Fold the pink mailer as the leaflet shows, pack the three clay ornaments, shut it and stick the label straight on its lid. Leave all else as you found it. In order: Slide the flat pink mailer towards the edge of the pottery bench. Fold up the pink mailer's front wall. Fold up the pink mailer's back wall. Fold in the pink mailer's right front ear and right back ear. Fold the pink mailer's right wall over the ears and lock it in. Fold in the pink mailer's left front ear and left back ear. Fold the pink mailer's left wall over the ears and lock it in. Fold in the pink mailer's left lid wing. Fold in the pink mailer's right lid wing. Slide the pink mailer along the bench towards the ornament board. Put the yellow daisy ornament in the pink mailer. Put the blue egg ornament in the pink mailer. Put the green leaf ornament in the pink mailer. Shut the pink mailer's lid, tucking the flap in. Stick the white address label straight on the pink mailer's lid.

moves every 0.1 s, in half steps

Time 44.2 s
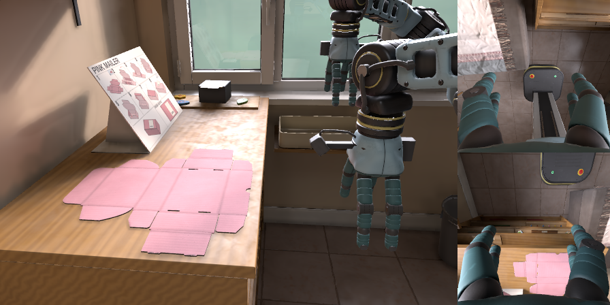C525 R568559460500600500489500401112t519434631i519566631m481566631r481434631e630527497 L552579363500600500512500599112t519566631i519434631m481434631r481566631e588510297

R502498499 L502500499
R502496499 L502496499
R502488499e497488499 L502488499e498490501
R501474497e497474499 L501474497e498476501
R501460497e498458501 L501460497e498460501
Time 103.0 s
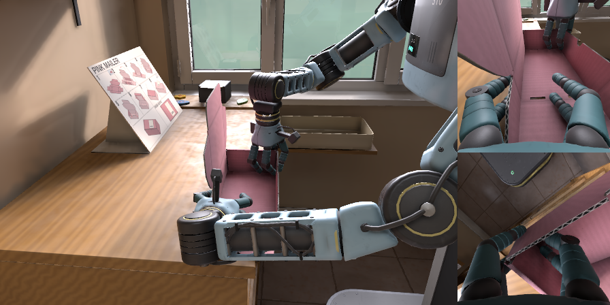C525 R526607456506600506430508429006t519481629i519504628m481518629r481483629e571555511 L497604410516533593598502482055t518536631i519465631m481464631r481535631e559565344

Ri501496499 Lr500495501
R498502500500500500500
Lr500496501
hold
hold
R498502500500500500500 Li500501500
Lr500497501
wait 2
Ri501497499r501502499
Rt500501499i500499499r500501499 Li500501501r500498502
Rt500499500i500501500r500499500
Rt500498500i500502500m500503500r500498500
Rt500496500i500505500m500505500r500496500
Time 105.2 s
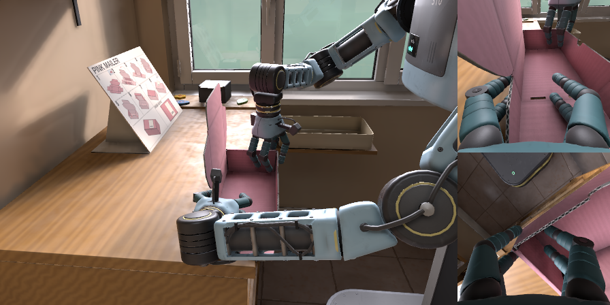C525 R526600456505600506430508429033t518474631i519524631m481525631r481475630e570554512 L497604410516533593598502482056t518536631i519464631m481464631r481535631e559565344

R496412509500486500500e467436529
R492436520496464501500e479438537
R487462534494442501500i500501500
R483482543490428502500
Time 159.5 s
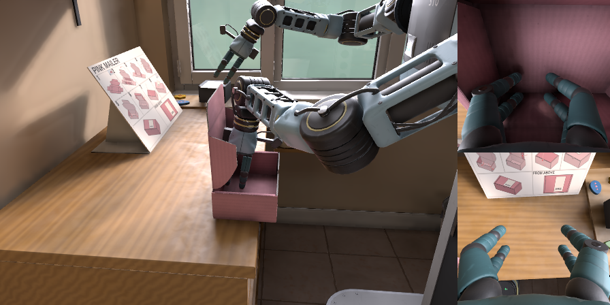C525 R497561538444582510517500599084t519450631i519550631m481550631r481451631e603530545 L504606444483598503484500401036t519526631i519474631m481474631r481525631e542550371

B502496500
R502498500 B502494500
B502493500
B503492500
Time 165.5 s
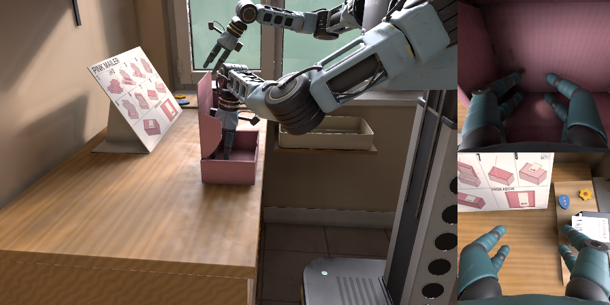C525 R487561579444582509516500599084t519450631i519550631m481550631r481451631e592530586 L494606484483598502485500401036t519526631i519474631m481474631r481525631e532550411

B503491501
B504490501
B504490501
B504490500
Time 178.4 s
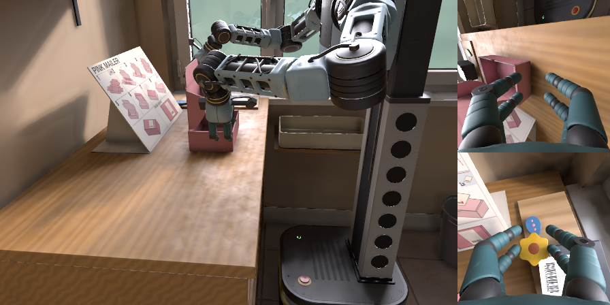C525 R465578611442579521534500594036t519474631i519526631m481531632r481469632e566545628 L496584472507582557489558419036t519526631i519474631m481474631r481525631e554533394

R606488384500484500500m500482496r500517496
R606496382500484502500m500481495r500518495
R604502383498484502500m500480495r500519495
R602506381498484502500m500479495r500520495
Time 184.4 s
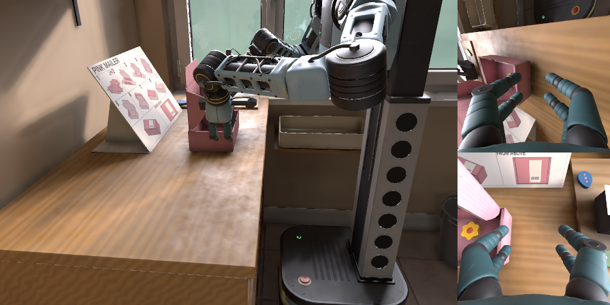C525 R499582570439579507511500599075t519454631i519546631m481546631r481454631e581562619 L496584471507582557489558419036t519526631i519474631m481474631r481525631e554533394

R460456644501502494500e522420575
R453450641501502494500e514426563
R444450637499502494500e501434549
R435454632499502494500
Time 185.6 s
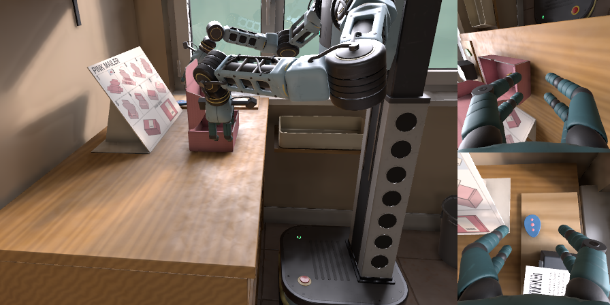C525 R458584618449586506514501599075t519454631i519546631m481546631r481454631e563550623 L496584472507582557489557419036t519526631i519474631m481474631r481525631e554533394

R390596511503500495500
R422572505503500495500
R455542498
hold
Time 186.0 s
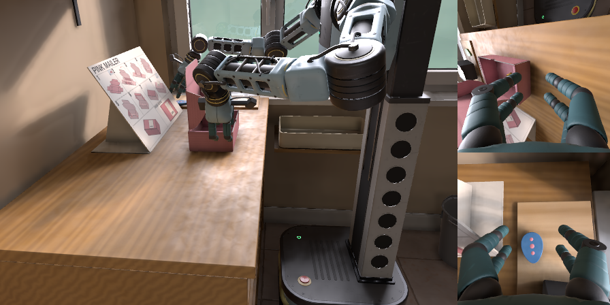C525 R445594619451587507514500599075t519454631i519546631m481546631r481454631e550550613 L496584471507582557489558419036t519526631i519474631m481474631r481525631e554533394

hold
hold
hold
R503522495t500506500i500495500m500495500r500506500
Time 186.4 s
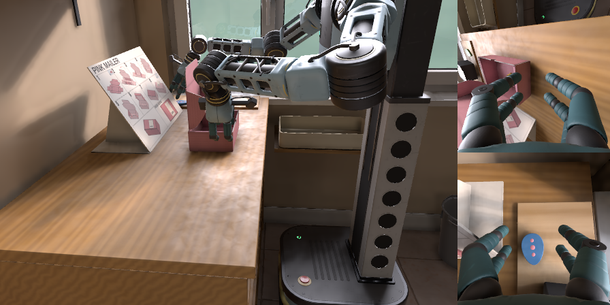C525 R445595619451587507514500599075t519454631i519546631m481546631r481454631e549550613 L496584471507582557489558419036t519526631i519474631m481474631r481525631e554533394

R506544491t500512500i500489500m500489500r500512500
R506552491t500512500i500489500
R505544495t500512500i500489500m500489500r500512500
R504528497t500511500i500488500m500488500r500512500
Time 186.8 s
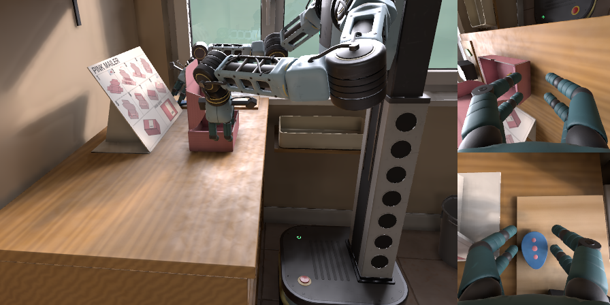C525 R446602618451587507514500599050t519468631i519534631m481534632r481466631e549552611 L496584471507582557489558419036t519526631i519474631m481474631r481525631e554533394

Rt500505500i500494500m500490500r500506500
Rt500505500i500495500m500495500r500505500
Rt500501500i500497499m500497499r500503499
Rt500505499i500492498m500491498r500509498
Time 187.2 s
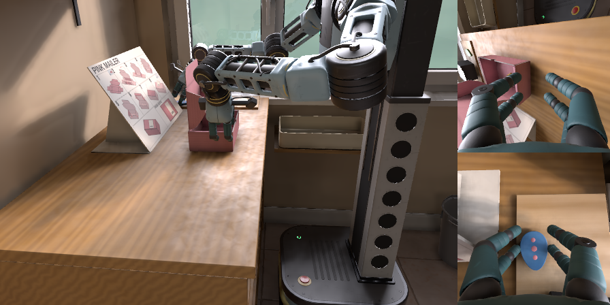C525 R446603618450587507514500599038t519474631i519528631m481531632r481469631e549552611 L497584471507582557489558419036t519526631i519474631m481474631r481525631e554533394

Rt500507498i500488497m500485497r500514497
Rt500508497i500487496m500483496r500517496
Rt500506498
Rt500497502i500504502m500498500r500501500
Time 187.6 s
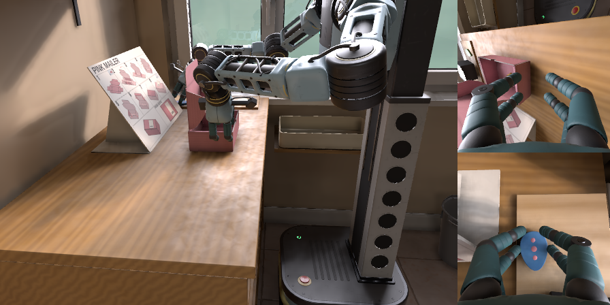C525 R446603618451587507514500599017t519482628i519515627m481530631r481470631e549552611 L496584471507582557489558419036t519526631i519474631m481474631r481525631e554533394

Rt500499502i500502502m500493499r500506499
Rt500503500i500497500m500487497r500512497
Rt500509497i500488496m500481495r500519495
hold
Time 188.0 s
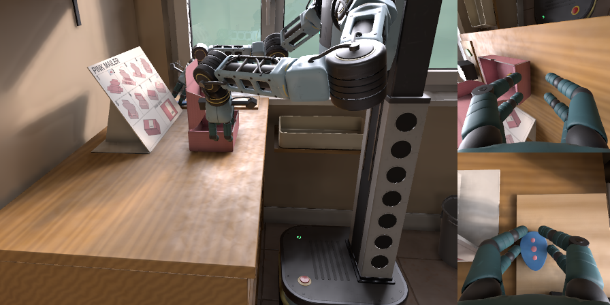C525 R446603618451587507514500599011t519485629i519512628m481530631r481470631e549552611 L496584471507582557489558419036t519526631i519474631m481474631r481525631e554533394

Rr500518496
Rt500501500i500498500m500482496
Rt500491503i500514505m500492500r500508500
Rm500490500r500510500
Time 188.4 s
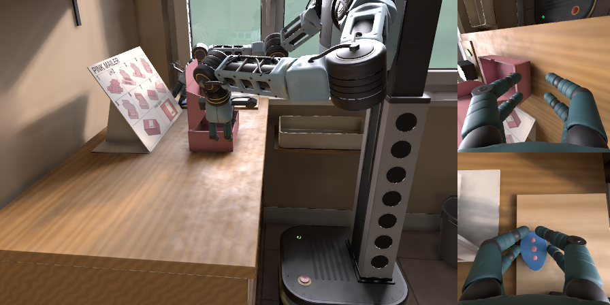C525 R446603618451587507514500599013t519483629i519513628m481530631r481470631e549552611 L496584471507582557489558419036t519526631i519474631m481474631r481525631e554533394

Rm500489500r500511500
Rt500497501m500487499r500513499
R502504502m500485498r500515499
Rm500484497r500516498
R502504502m500483496r500517497
R500496502m500481496r500519496
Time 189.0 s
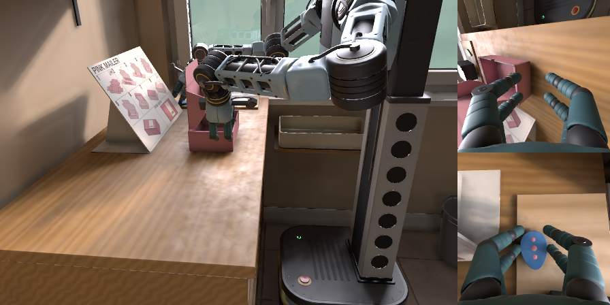C525 R446602618451587507514500599027t519478631i519522631m481530633r481470633e549552611 L497584471507582557489558419036t519526631i519474631m481474631r481525631e554533394

R504480501m500480495r500520496
R523446494m500478495r500521495e521492526
R544410486m500477494r500523494e539488546
R567386475m500476493r500524493
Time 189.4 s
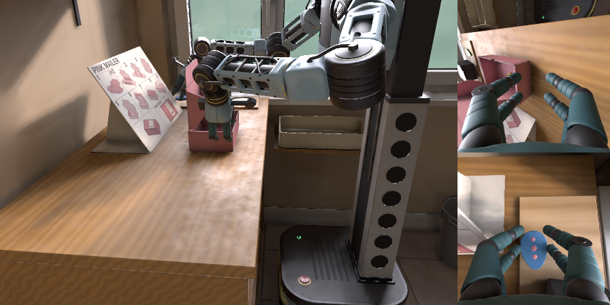C525 R449594617450586508514499599027t519478631i519522631m481529633r481471633e552552614 L496584472507582557489558419036t519526631i519474631m481474631r481525631e554533394

R579380467500500498500m500475492r500525492
R586386451499500496500m500473492r500526492
R590400436499498494500m500472491r500527491
R594426417499498492500m500471490r500529490
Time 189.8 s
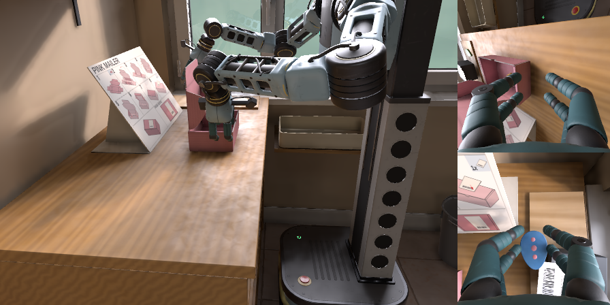C525 R462577609451587507514499599027t519478631i519522631m481529633r481471633e560550621 L496584472507582557489558419036t519526631i519474631m481474631r481525631e554533394

R596450403499498492500m500470489r500530489
R595478390499498492500m500469489r500531489
R594496384499498492500m500468488r500532488
R594510383499498492500m500467487r500533487e514524487
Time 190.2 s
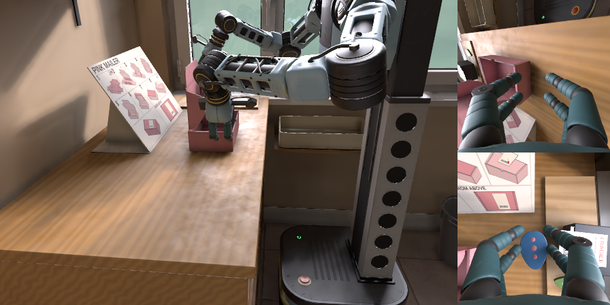C525 R476574593454589507513499599027t519478631i519522631m481529632r481471633e564552622 L496584471507582557489558419036t519526631i519474631m481474631r481525631e554533394

R593518381499498492500m500466486r500534486e511526484
R598520384499498492500m500465485r500535485
R603518387497498493500m500464485r500536485
R610510392497498493500m500463484r500537484
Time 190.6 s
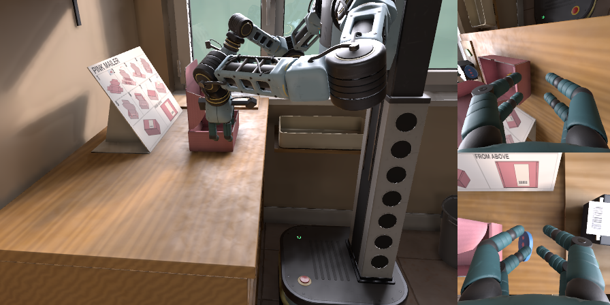C525 R490577575457590506512499599027t519478631i519522631m481506625r481494625e566556620 L496584471507582557489558419036t519526631i519474631m481474631r481525631e554533394

R611502396496498491500m500495498r500505498
R597492390m500512505r500488505
R575484380499500492500m500515505r500484505e450532428
R534482369499500492500m500515505r500486505e413514417
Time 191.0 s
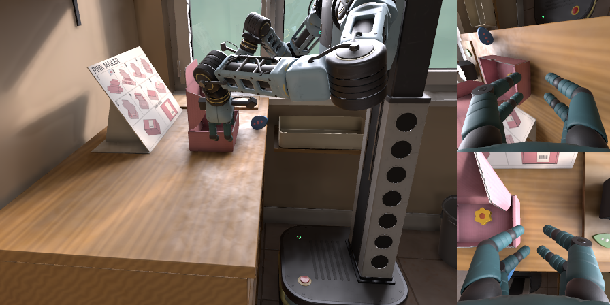C525 R504576558460592505512500599027t519478631i519522631m481516629r481484629e565561613 L497584471507582557489558419036t519526631i519474631m481474631r481525631e554533394

R495486365m500509503e390492411
R462496363499498494500e390484403
R442508366e405484396
R437528371e429490395
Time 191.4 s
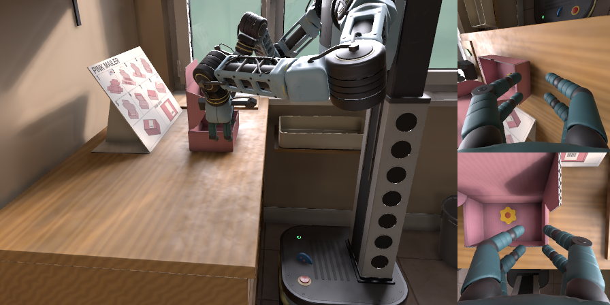C525 R499576537463593505511499599027t519478631i519522631m481522631r481478631e549560598 L496584471507582557489558419036t519526631i519474631m481474631r481525631e554533394

R440548379e451496401
R453576393e476504417
R468600406e495512432
R484620424e510520447
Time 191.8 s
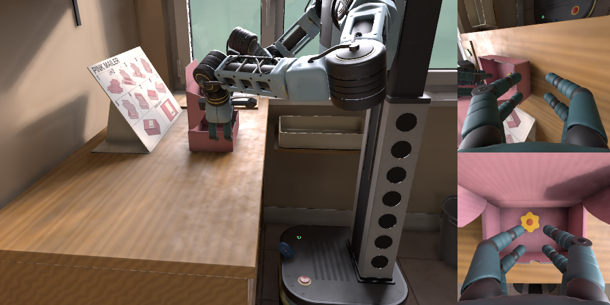C525 R491587520464593505511499599027t519478631i519522631m481522631r481478631e543560584 L496584471507582557489558419036t519526631i519474631m481474631r481525631e554533394

R494626438e518524458
R500606459
R504576477
R500542492
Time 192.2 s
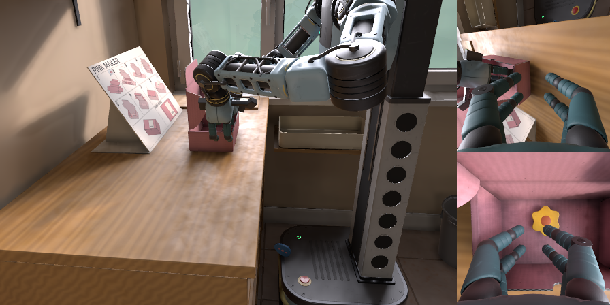C525 R491603514463593505511499599027t519478631i519522631m481522631r481478631e545563579 L496584471507582557489558419036t519526631i519474631m481474631r481525631e554533394

R496520499
R494508503
R494504503
R498504502
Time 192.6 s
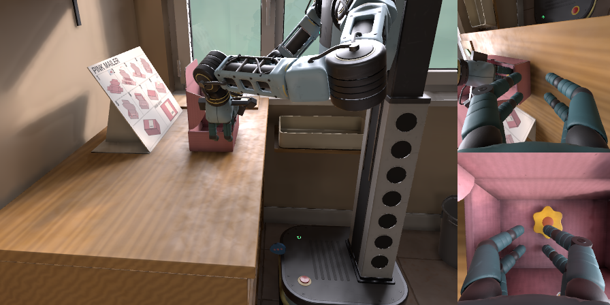C525 R490605514463593504511500599027t519478631i519522631m481522631r481478631e546564578 L496584471507582557489558419036t519526631i519474631m481474631r481525631e554533394

R500506502
hold
hold
hold
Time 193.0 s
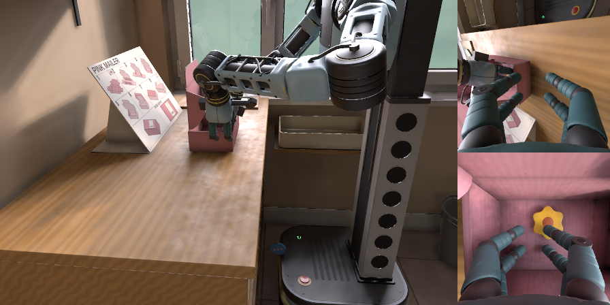C525 R490605514463593504511500599027t519478631i519522631m481522631r481478631e546564578 L496584471507582557489558419036t519526631i519474631m481474631r481525631e554533394

hold
hold
hold
hold
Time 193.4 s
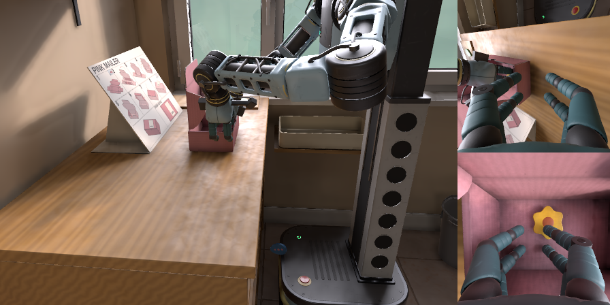C525 R490605514463593504511500599027t519478631i519522631m481522631r481478631e546564578 L496584471507582557489558419036t519526631i519474631m481474631r481525631e554533394

hold
Rr500499500
hold
hold
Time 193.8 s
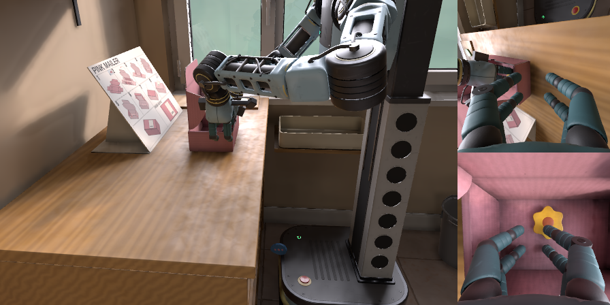C525 R490605514463593504511500599027t519478631i519522631m481522631r481478631e546564578 L496584471507582557489558419036t519526631i519474631m481474631r481525631e554533394

hold
Rm500501500
Rr500499500
hold
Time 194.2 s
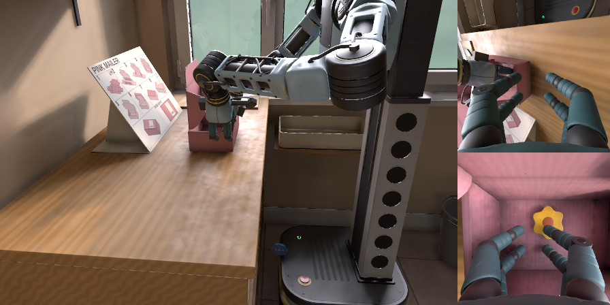C525 R490605514463593504511500599027t519478631i519522631m481522631r481478631e546564578 L496584471507582557489558419036t519526631i519474631m481474631r481525631e554533394

hold
hold
hold
R502486502 L536496475500498500500t500502500i500498500m500498500r500503500
R505470507 L572492448500496500500
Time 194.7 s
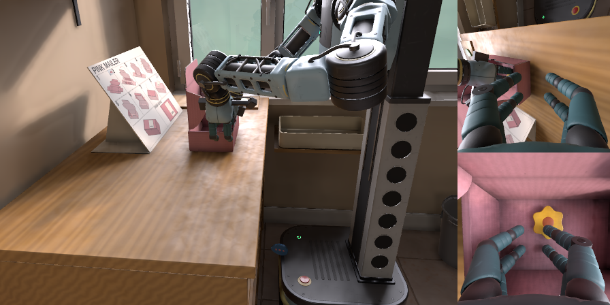C525 R490605514463593504511500599027t519478631i519522631m481522631r481478631e546564578 L497584471507582557489558419037t519526631i519473631m481474631r481526631e554532394

R518444531500496498500 L602494424500496500500m500498500r500502500
R532424559499492496500e501490557 L617498419502498500500e570302472
R540412584500488492500e502486577 L620512422
R541408598500486488500r500501500e506480584 L618526427
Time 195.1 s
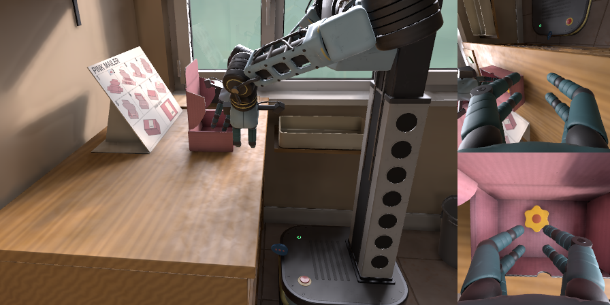C525 R493596520464593502508500600027t519478631i519522631m481522631r481477631e546563585 L513584459506581558490558419040t519528631i519472631m481472631r481528631e565505388

R540406604501486486500e507478580 L616548435498500498500
R536404605501490486500e508476574 L615566444494502501500
R530404606502496487500e507474568 L609584463490504502500
R523404610500502488500e501462571 L600598481484508503500
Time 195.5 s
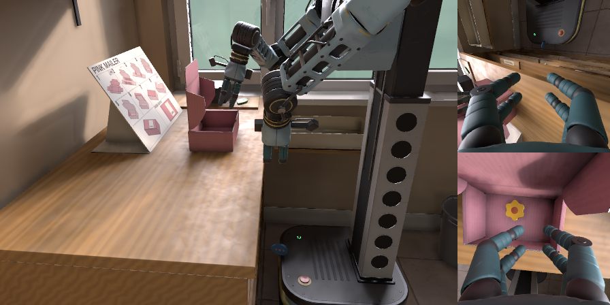C525 R499581536471596500502500600027t519478631i519522631m481522631r481478631e548560597 L530593450506582557489557419040t519528631i519472631m481472631r481528631e570492390

R517406611500508492500e495442582 L582612505482510503500
R513406612501514494500e495424594 L566620526480510504500
R509406612502520500500e500412596 L548622548483510505500
R509406612502526502500e510408594 L532620563483510507500
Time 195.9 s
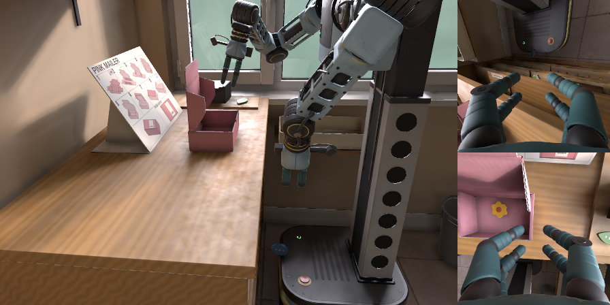C525 R501567553474596502507500600027t519478631i519522631m481522631r481478631e547550611 L542612452508587549484549415040t519528631i519472631m481472631r481528631e565503388

R507406613501530506500e521410588 L520616576480510510500
R507406613501532506500e529412580 L510614584476510513500
R507406613501530506500e536416573 L503610593474510515500
R506410607503528506500e539422564 L501606600474512515500
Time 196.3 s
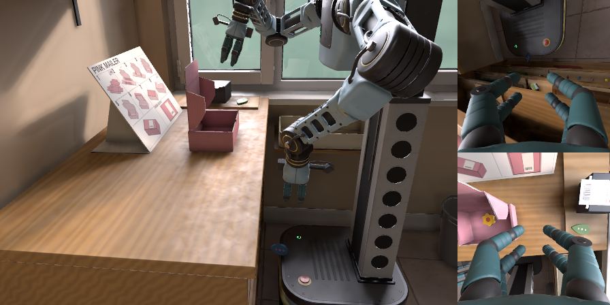C525 R502553570471596506523500597027t519478631i519522631m481522631r481478631e551537624 L545630464506592540477540411040t519528631i519472631m481472631r481528631e567530390

R505434580503520504500e531442543 L504600605474512515500
R503460546 L505596611474512515500
L507592615476512515500
R501494506 L510588618476512515500
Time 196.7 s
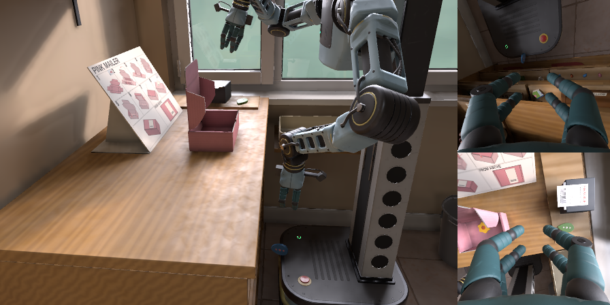C525 R502544580470595510531500595027t519478631i519522631m481522631r481478631e555529629 L545646480502596527468526409040t519528631i519472631m481472631r481528631e571556404

L511582622478510514500
L512578626478508512500
L510574628480506512500
L506572629480506512500
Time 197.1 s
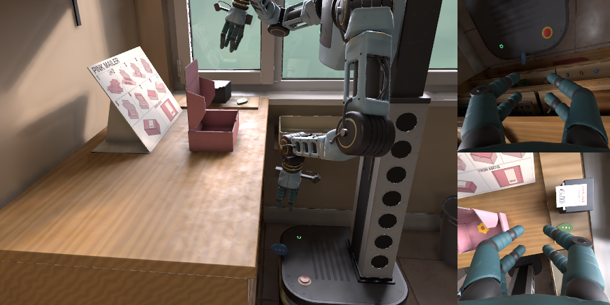C525 R502544580471595510531500595027t519478631i519522631m481522631r481478631e555529630 L546659499496599515463513408040t519528631i519472631m481472631r481528631e572572425

L505568631480506512500
L503562626482506512500
L503544593487506509500
hold
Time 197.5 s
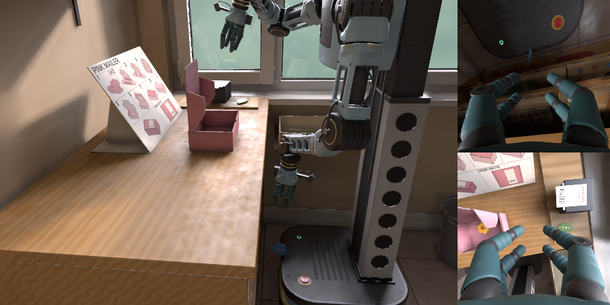C525 R502544580471595510531500595027t519478631i519522631m481522631r481478631e555529630 L547670517491599506460502409040t519528631i519472631m481472631r481528631e570579449

L502508520
hold
hold
hold
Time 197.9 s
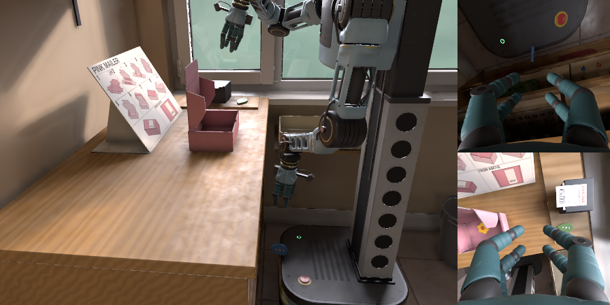C525 R502544580471595510531500595027t519478631i519522631m481522631r481478631e555529630 L547671520490599505459500409040t519528631i519472631m481472631r481528631e570579453

hold
R502504498e500506500 L502506500e496506501
R502516498e500516500 L502516500e496516501
R502530498e500532500 L502530500e496532501
R502544498e500546500 L502544498e498546500
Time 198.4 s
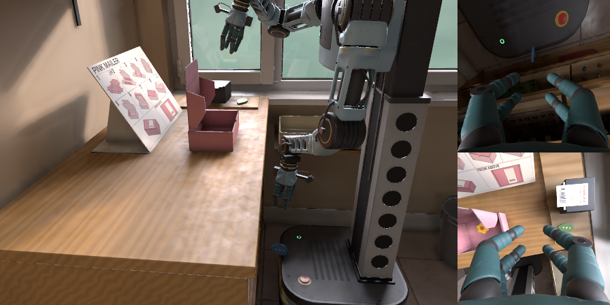C525 R502546580470595510531500595027t519478631i519522631m481522631r481478631e555531630 L547673520490599505459500409040t519528631i519472631m481472631r481528631e570581453

R502558498e502556502 L502558498e498554502
R502566498e504560501 L500568498e499558506
R502566498e504560501 L500566500e499558506
R502562500e502560502 L500562500e499558504
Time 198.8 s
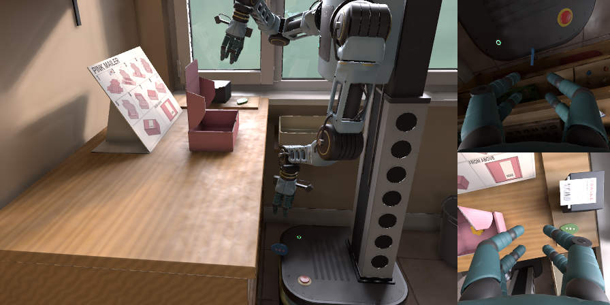C525 R502556580470595510531500595027t519478631i519522631m481522631r481478631e556540630 L547682520490599505459500409040t519528631i519472631m481472631r481528631e569590454

R504558499e502558500 L502558500e500558502
R504556497e500558500 L502558500e500558502
R502554498e500558500 L502556500e500558500
R502556498e500558500 L500556498e500558500
